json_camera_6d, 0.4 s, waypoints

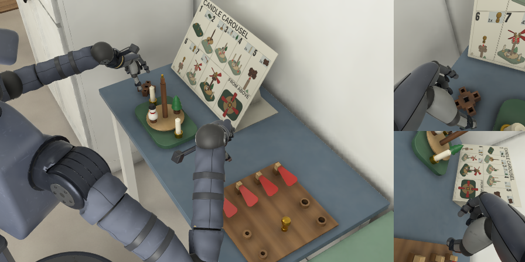R 80 51 1286, 44 52 73, -24 -72 65, 31, tips 15 15 124, 15 78 126, 6 44 74, -10 41 66, -21 39 59. L -191 -188 1629, 40 69 60, -18 70 -69, 61, tips 15 5 124, 15 -98 126, 6 -44 74, -10 -40 66, -22 -39 59. Base. Camera 1838, -1 -71 -71
{"right": {"position": [0.080, 0.051, 1.286], "rotation": [-0.868, 0.458, 0.189, -0.238, -0.720, 0.652], "gripper": 0.031, "thumb": [0.015, 0.015, 0.124], "index": [0.015, 0.078, 0.126], "middle": [0.006, 0.044, 0.074], "ring": [-0.010, 0.041, 0.066], "little": [-0.021, 0.039, 0.059]}, "left": {"position": [-0.191, -0.188, 1.629], "rotation": [0.897, -0.172, -0.407, -0.180, 0.699, -0.693], "gripper": 0.061, "thumb": [0.015, 0.005, 0.124], "index": [0.015, -0.098, 0.126], "middle": [0.006, -0.044, 0.074], "ring": [-0.010, -0.040, 0.066], "little": [-0.022, -0.039, 0.059]}, "base": [0.000, 0.000, 0.000]}

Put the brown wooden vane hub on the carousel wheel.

{"right": {"position": [0.147, 0.116, 1.240], "rotation": [-0.873, 0.449, 0.191, -0.219, -0.710, 0.669], "gripper": 0.031, "thumb": [0.016, 0.015, 0.124], "index": [0.015, 0.078, 0.125], "middle": [0.006, 0.044, 0.074], "ring": [-0.010, 0.041, 0.066], "little": [-0.021, 0.039, 0.059]}, "left": {"position": [-0.186, -0.180, 1.641], "rotation": [0.902, -0.195, -0.384, -0.145, 0.702, -0.697], "gripper": 0.061, "thumb": [0.015, 0.005, 0.124], "index": [0.015, -0.098, 0.126], "middle": [0.006, -0.044, 0.074], "ring": [-0.010, -0.040, 0.067], "little": [-0.021, -0.039, 0.059]}, "base": [0.000, 0.000, 0.000]}
